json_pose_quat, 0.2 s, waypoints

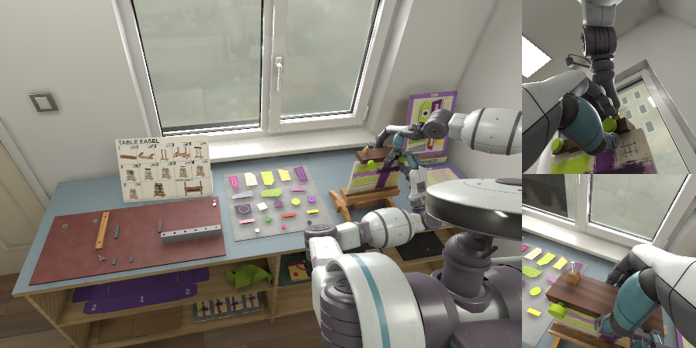R 797 -192 322, -5 34 -94, 99 14 0, 54, tips 21 15 153, 30 88 155, 6 89 154. L 748 -264 319, 99 15 -1, 2 -17 -99, 32, tips 21 -32 153, 34 -85 154, 9 -84 154. Base. Camera -179 419 1112, 74 -8 -67, -9 -100 2
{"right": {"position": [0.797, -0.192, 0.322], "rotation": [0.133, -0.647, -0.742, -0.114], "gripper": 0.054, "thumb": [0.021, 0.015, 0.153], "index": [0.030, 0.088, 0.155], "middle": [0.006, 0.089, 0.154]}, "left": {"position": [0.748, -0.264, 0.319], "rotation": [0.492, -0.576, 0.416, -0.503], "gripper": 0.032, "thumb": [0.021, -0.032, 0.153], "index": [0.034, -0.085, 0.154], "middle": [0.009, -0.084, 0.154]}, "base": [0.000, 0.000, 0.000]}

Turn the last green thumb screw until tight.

{"right": {"gripper": 0.039, "thumb": [0.025, 0.050, 0.147], "index": [0.029, 0.067, 0.150], "middle": [0.006, 0.078, 0.151]}, "left": {"gripper": 0.024, "thumb": [0.021, -0.037, 0.153], "index": [0.034, -0.081, 0.154], "middle": [0.009, -0.079, 0.154]}}
